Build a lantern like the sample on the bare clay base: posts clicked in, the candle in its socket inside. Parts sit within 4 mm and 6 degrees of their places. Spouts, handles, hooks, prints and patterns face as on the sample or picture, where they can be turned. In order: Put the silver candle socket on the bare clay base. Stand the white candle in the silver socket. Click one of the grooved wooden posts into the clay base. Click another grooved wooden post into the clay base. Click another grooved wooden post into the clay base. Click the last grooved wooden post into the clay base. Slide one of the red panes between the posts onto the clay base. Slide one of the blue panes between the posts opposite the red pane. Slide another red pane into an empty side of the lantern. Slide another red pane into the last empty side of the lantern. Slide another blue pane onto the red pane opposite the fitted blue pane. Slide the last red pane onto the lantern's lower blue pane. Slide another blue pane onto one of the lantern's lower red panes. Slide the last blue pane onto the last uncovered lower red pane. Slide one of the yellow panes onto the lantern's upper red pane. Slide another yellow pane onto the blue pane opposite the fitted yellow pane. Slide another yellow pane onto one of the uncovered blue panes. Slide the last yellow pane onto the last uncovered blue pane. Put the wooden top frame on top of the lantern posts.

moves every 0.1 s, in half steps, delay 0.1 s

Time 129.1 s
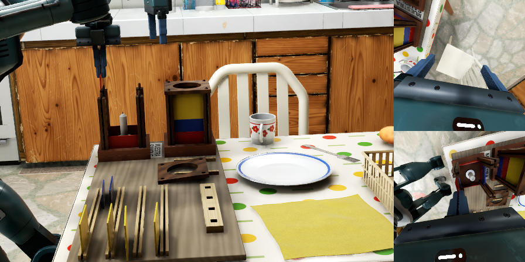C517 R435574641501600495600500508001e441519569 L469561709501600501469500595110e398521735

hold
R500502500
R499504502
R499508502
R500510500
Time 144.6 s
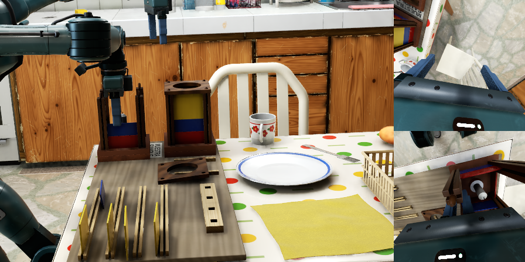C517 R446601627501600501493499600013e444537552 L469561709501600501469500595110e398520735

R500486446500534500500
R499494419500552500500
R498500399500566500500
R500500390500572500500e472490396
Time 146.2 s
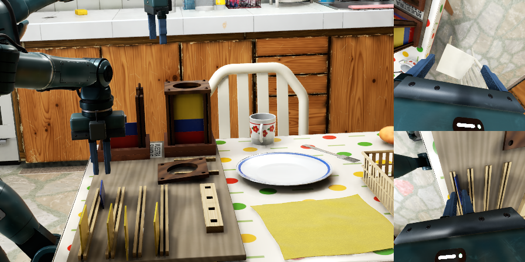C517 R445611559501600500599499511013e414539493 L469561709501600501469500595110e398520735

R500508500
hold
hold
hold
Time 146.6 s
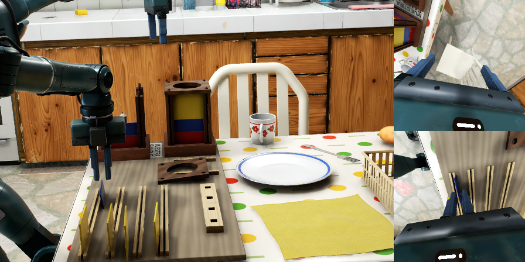C517 R445613559501600500599499511013e414539493 L469561709501600501469500595110e398520735

R497518503500498500500
R493534504
R494534502
R498520501500498500487
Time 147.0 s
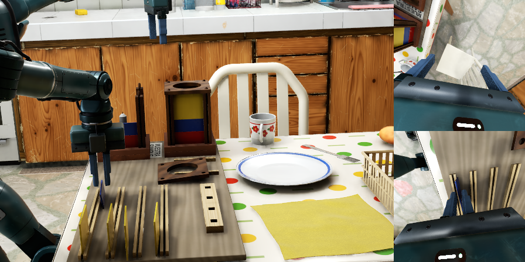C517 R444618559501600500599499512013e415541493 L469561709501600501469500595110e398520735

R498510501
hold
hold
R496498499
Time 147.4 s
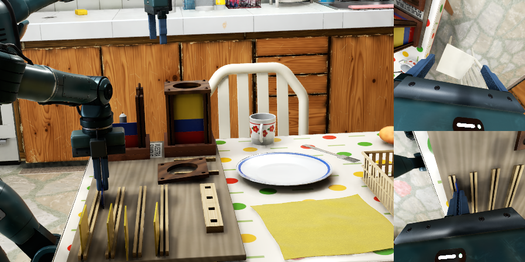C517 R445619559502600500599498513002e415542494 L469561709501600501469500595110e398520735

R496486499
R496466499
R496438501
R497414505
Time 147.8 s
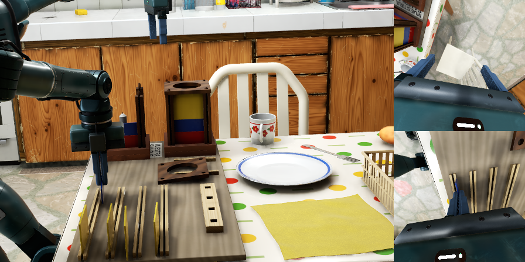C517 R444615559501600500599499513001e414541493 L469561709501600501469500595110e398520735

R499400521500490500500
R501398541498480501500
R500398570498466501500e552450546
R500400593498456501500e569446573
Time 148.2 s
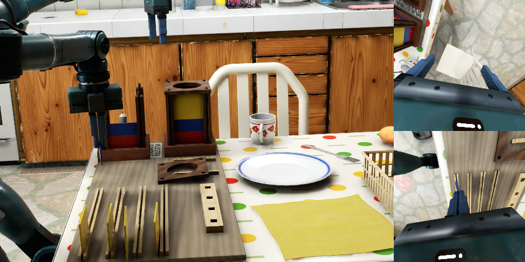C517 R444594565501600500597499523001e416534494 L469561709501600501469500595110e398520735

R501402605498450501500e571442587
R501410612498448501500
R499436612499448498500
R499462612499448498500
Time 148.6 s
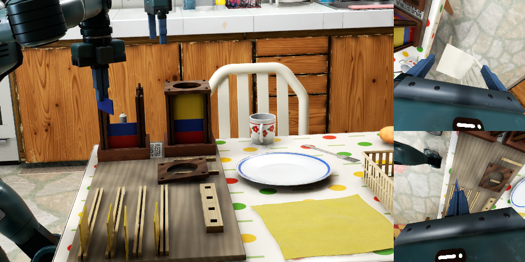C517 R444574588502600499583499556001e430522512 L469561709501600501469500595110e398520735

R500484610499446498500
R500494610500446500500
R500500610500448500500
R501502612499448498500
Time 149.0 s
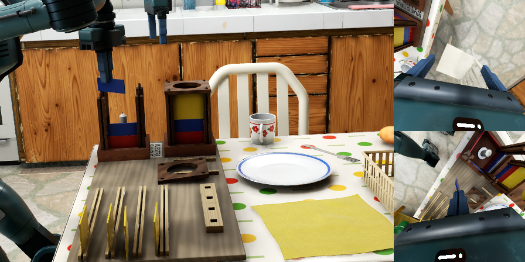C517 R444570612503600499555500584001e440519535 L469561709501600501469500595110e398520735

R501502612501446496500e509496605
R500502610501446498500
R501500607501450498500
R502500601501452498500
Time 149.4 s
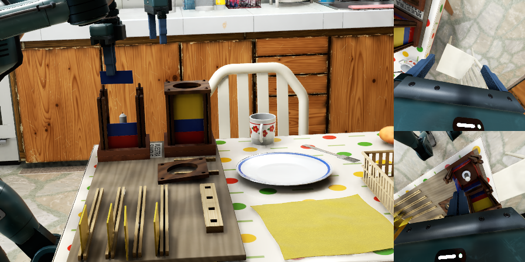C517 R443571635504600499518500598001e442519558 L469561709501600501469500595110e398520735

R503500580501462498500
R502502553501474498500
R503510526501486498500
R503516510
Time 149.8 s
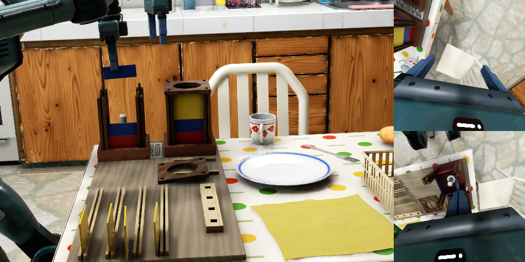C517 R443571650506600501493500600001e440520574 L469561709501600501469500595110e398520735

R502516501500500500500
R501510498
hold
hold
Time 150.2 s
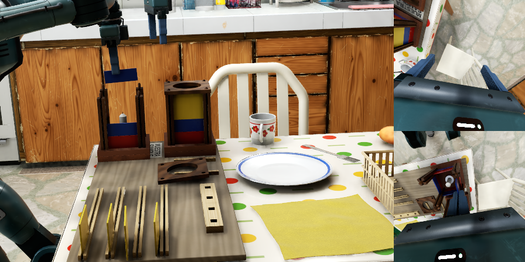C517 R444574651506600501492500600001e440522575 L469561709501600501469500595110e398520735

R500500500
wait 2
R498504501500502500500
R496510501
R496512501
R498512501
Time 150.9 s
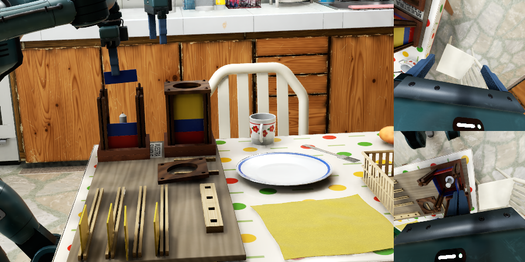C517 R443575651506600501494500600001e440522575 L469561709501600501469500595110e398520735

R500510500
R502510499
R502510499
R500508500
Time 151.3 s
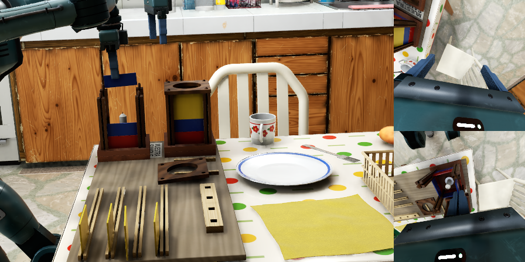C517 R443577651506600501493500600001e440523575 L469561709501600501469500595110e398520735

R498506499501500502500
R496504499
R498504501499500504500
R498504501500500506500
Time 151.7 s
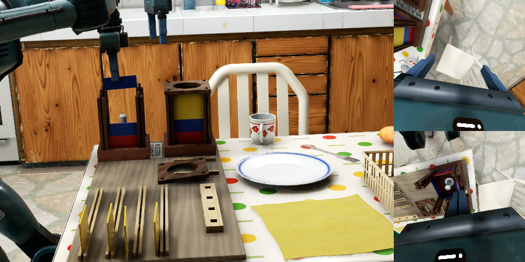C517 R443578651505600501494499600001e440524575 L469561709501600501469500595110e398520735

R500506500500500508500
R500506500500500506500
R500504500
hold
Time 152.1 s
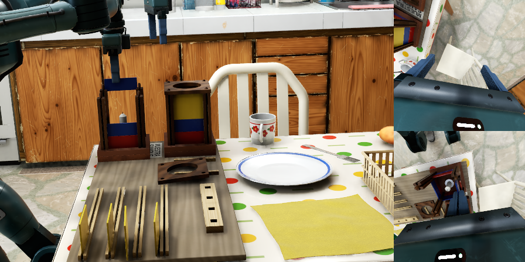C517 R443579651501600501494499600001e440526575 L469561709501600501469500595110e398520735

hold
R500516500
R500534500
R499554498
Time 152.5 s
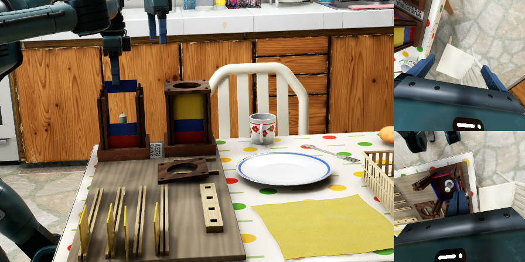C517 R443582651501600501494499600001e440526576 L469561709501600501469500595110e398520735

R499566498
R499574498
R499572498
R499558498
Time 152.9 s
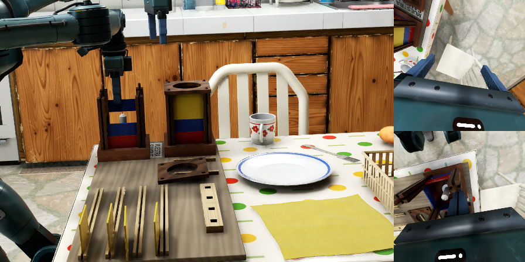C517 R443596651501600501493499600001e441533576 L469561709501600501469500595110e398520735

R499542498
R499524498
R501512498
hold
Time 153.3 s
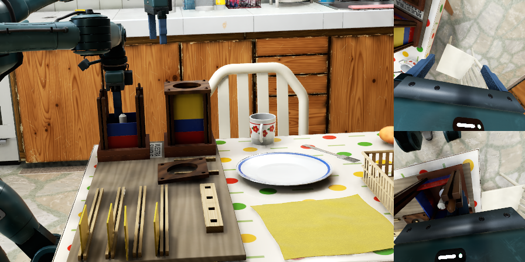C517 R443603651501600501493499600001e441538576 L469561709501600500469500595110e398520735

hold
hold
R500500500498502501512
R500498500
hold
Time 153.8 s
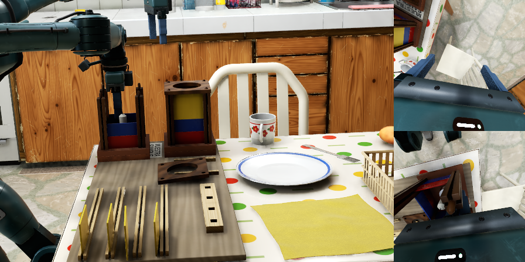C517 R443604651501600500494500600009e441538576 L469561709501600501469500595110e398520735

hold
R500490500
R501472502
R502456491500502500500
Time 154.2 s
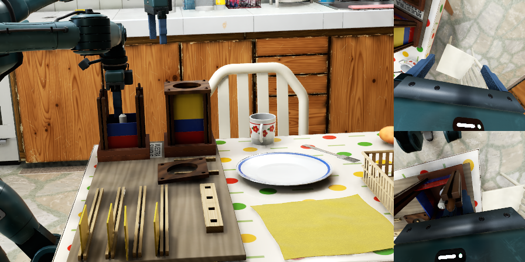C517 R443602651500600500494500600013e441538576 L469561709501600501469500595110e398520735

R504450474500508500500
R507460447500516500500
R508480413500526500500
R510496388500536500500
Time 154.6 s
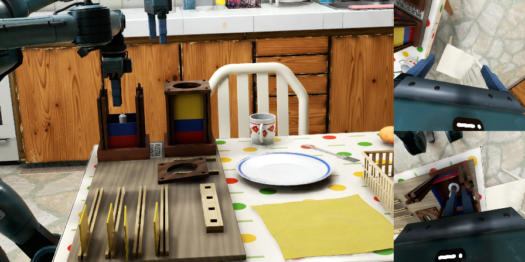C517 R444593643501600500502500600013e442532570 L469561709501600500469500595110e398520735

R511500377501540502500
R510500373500540500500
R511500371498540501500
R511500371498542501500
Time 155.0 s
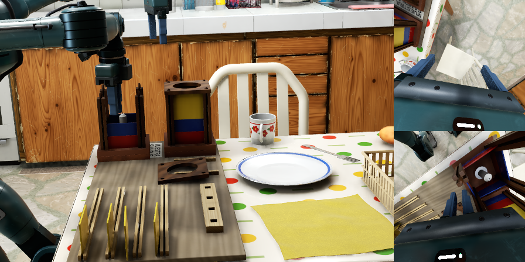C517 R446593617501600501530499595013e443531545 L469561709501600500469500595110e398520735

R509500371499542502500
R510500373498540501500e453496384
R512500373498540501500e442494389 Le500502500
R512502373498540501500e433496396
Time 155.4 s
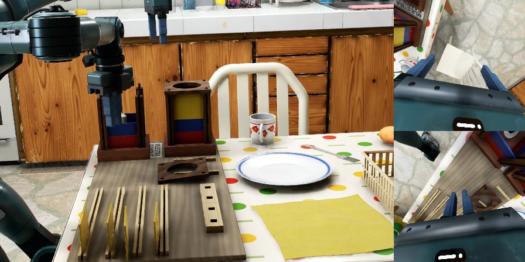C517 R449593590501600500557499582013e436531519 L469561709501600500469500595110e398520735

R510502373498540501500
R510498373500540500500
R510500373500540500500
R510500373498540501500
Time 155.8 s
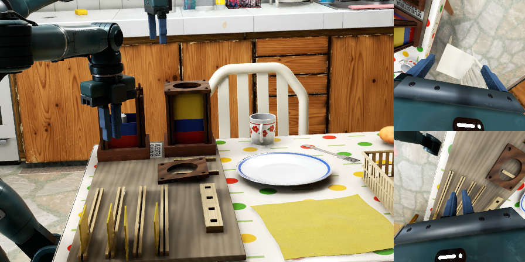C517 R451593562501600500579499561013e420531498 L469561709501600500469500595110e398520735

R512498373498540501500
R512498373498540501500
R510500373498540501500
R510504373498540501500
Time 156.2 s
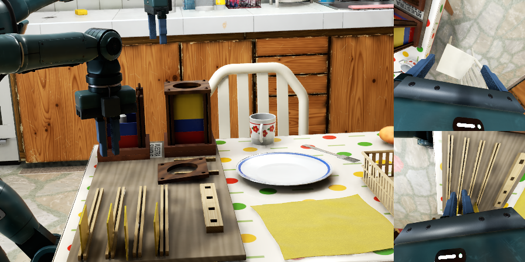C517 R453593535500600500593500536013e401533485 L469561709501600500469500595110e398520735

R510510375499540498500
R508520390499534498500
R507530415498526501500
R505538449498516501500
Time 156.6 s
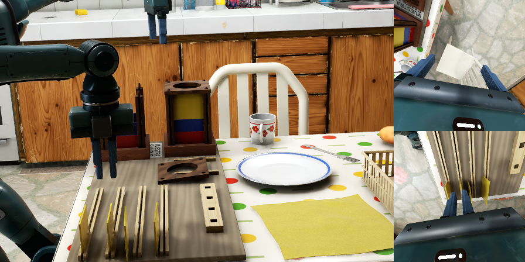C517 R454596510501600500600499509013e387535479 L469561709501600500469500595110e398520735

R503540479
R500532494
R500520500
R500510500
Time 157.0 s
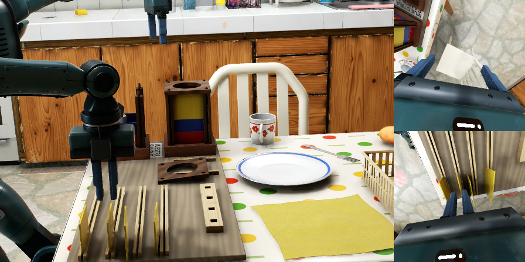C517 R455603505500600499600500505013e386536479 L469561709501600501469500595110e398520735

hold
hold
hold
R502520501
R504538501
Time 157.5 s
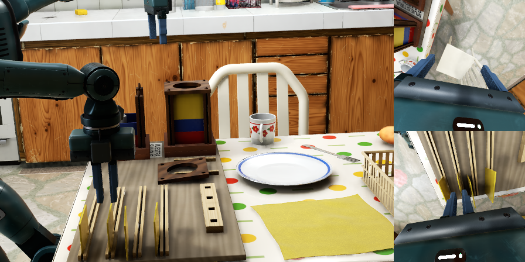C517 R455604505501600499600499505013e386536479 L469561709501600501469500595110e398520735

R504538501
R502524499502500499487e506498500
R500512500e502496499
Re502498499
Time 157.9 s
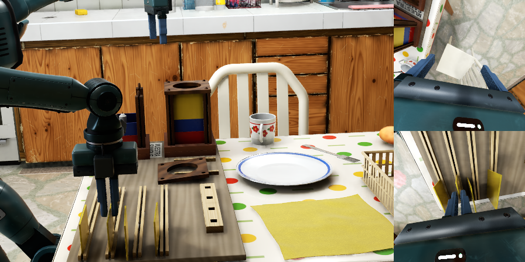C517 R456611505500600499600500505004e388537479 L469561709501600500469500595110e398520735

hold
R500498500
R498482501
R500462500
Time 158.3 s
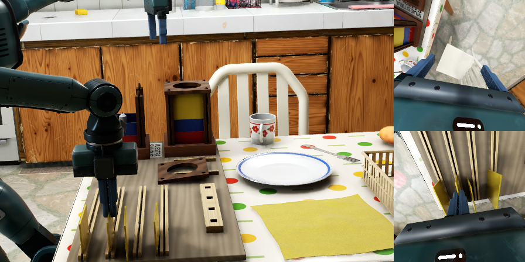C517 R456611505500600499600500505001e388537480 L469561709501600501469500595110e398520735

R501442502
R500430506
R496426526
R493426553
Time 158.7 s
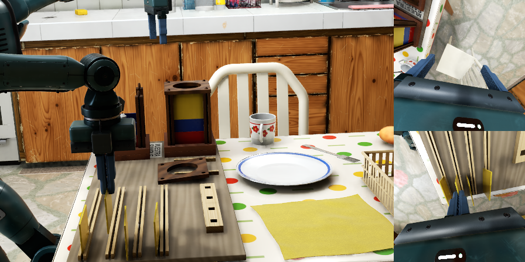C517 R455598507501600500600499505001e386535479 L469561709501600501469500595110e398520735

R488428588498500501500
R485428614e548478516
R482426627498500501500e562470523
R482426627e573460534
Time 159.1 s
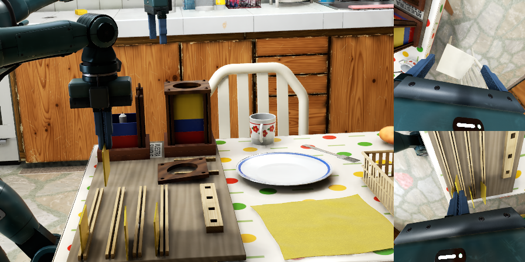C517 R453582526501600499600499505001e391532481 L469561709501600501469500595110e398520735

R482428627
R482430627500500500500
R480440629
R480454629498500501500
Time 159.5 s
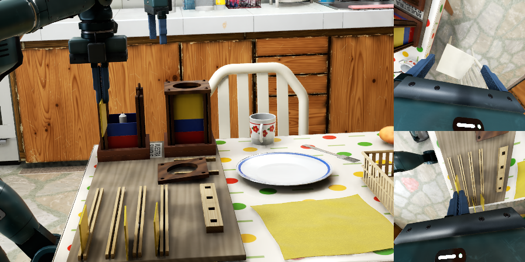C517 R449567554501600498600499505001e408524489 L469561709501600501469500595110e398520735

R480474629e581458586
R482490627e573462595
R482500627e566470600
R482502627500498500500e562476610
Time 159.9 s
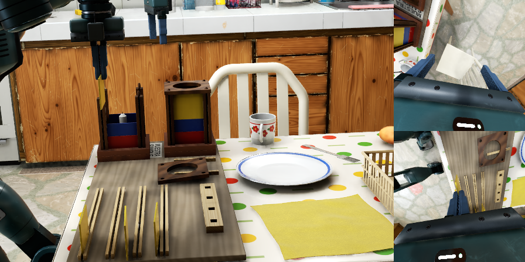C517 R445562581501600497600499505001e425515508 L469561709501600501469500595110e398520735

R482502627e552478617
R482502629
R482500627500500500500
R482500627
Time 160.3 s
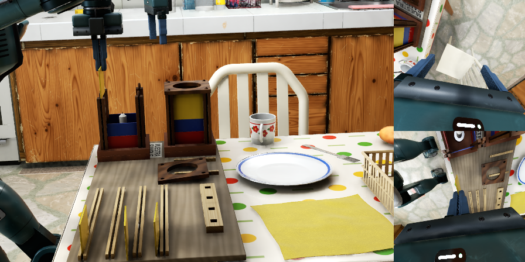C517 R441562609501600496600500506001e436510532 L469561709501600501469500595110e398521735

R482500627
R483500622500500500500
R487500599
R492502570
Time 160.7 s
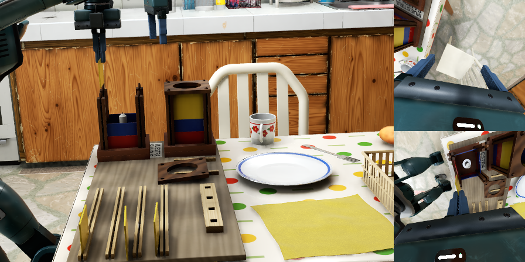C517 R437562635500600495600500506001e439509559 L469561709501600501469500595110e398521735

R497508536
R499514513
R502514501
R502512499
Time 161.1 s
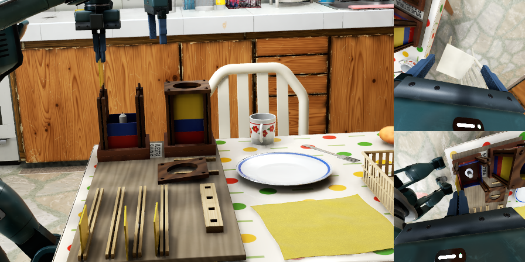C517 R436564642500600496600500506001e438509569 L469561709501600501469500595110e398521735

hold
hold
hold
R499502498499498498500
R496506499
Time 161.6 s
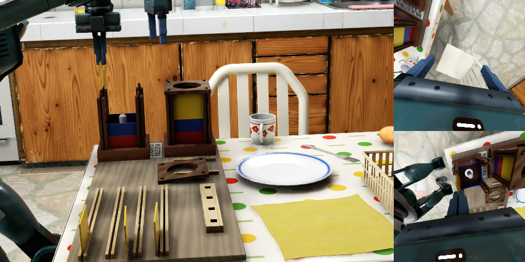C517 R436565642500600496600500506001e438510569 L469561709501600501469500595110e398521735

R494510500499498498500
R496510501500498500500
R500510500
R500512500
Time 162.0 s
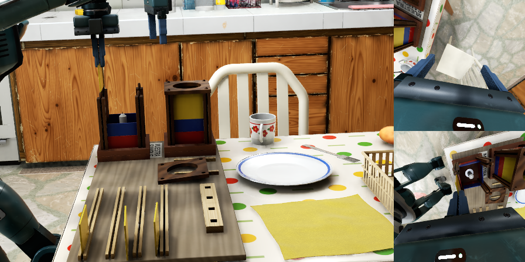C517 R435567641501600496600499508001e438511569 L469561709501600501469500595110e398521735

R500512500
R500510500
R500508500
R501506502
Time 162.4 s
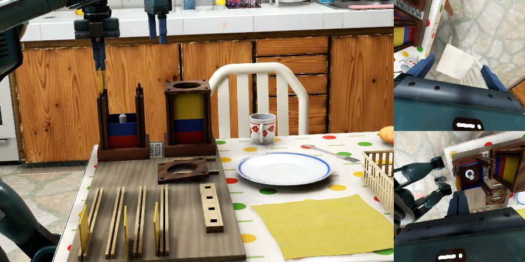C517 R435569641501600496600499508001e439512569 L469561709501600501469500595110e398521735

R501504502502500499500
R500504500504500501500
R499504498506500500500
R501506498506500500500
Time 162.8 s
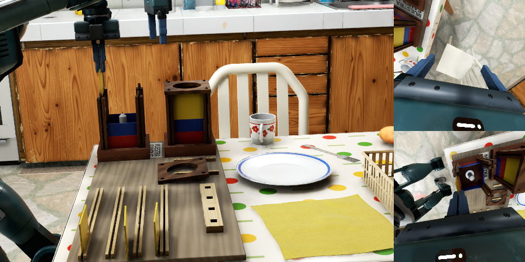C517 R435570642501600497600499508001e439513569 L469561709501600501469500595110e398521735

R501506496504500501500
hold
R500500500502500499500
hold
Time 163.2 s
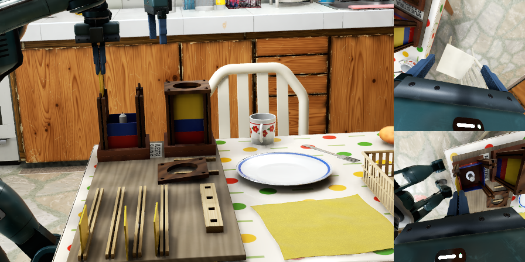C517 R435571641501600500600499508001e440513566 L469561709501600501469500595110e398521735

R500500500
R499504498
R499516498
R500532500
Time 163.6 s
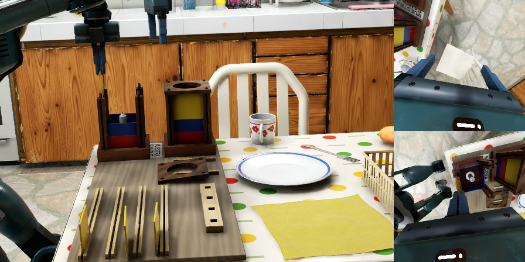C517 R435571641501600501600499508001e440514566 L469561709501600501469500595110e398521735

R500552500e505518503
R498562501
R498554499
R500540500
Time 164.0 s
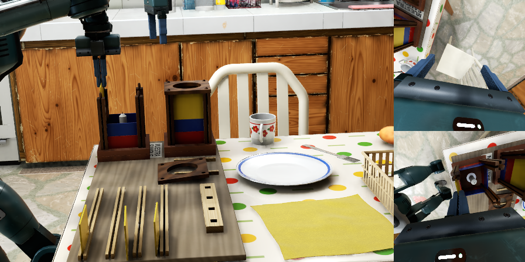C517 R435581641501600501600499508001e441517566 L469561709501600500469500595110e398520735

R500522500
R500510500
hold
hold
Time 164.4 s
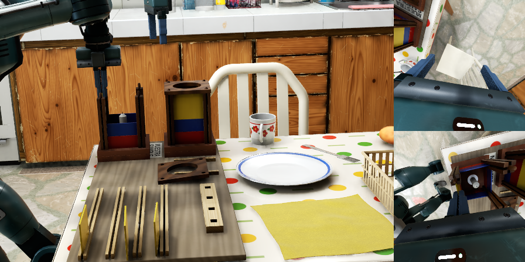C517 R435587641501600501600499508001e441520567 L469561709501600501469500595110e398520735

R500500500501500502512
R500496500
R500480500
R501462496
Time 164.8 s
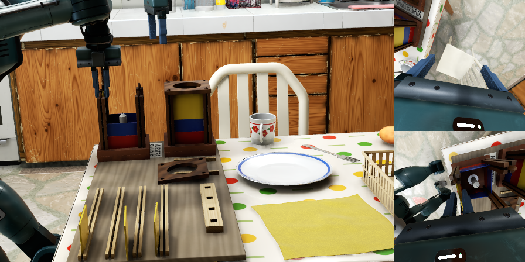C517 R435586641500600501600500508013e442520567 L469561709501600501469500595110e398520735

R504454474
R505456447
R506470414500502500500
R506488391498502501500
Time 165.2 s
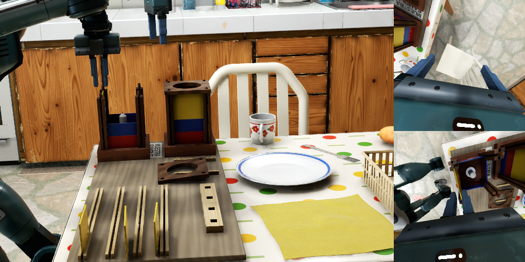C517 R436577633501600501600499508013e441516560 L469561709501600500469500595110e398520735

R507498378
R508500374
R508502374e466500372
R510502373
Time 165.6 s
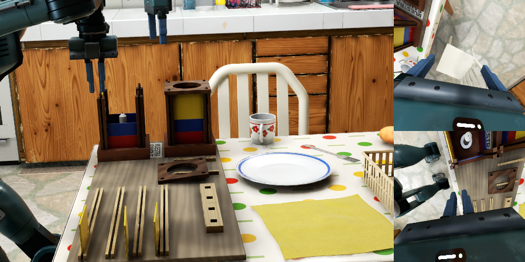C517 R437576607501600501600499507013e439515536 L469561709501600500469500595110e398520735

R508500374498502501500
R508502374
R508510374
R510520373
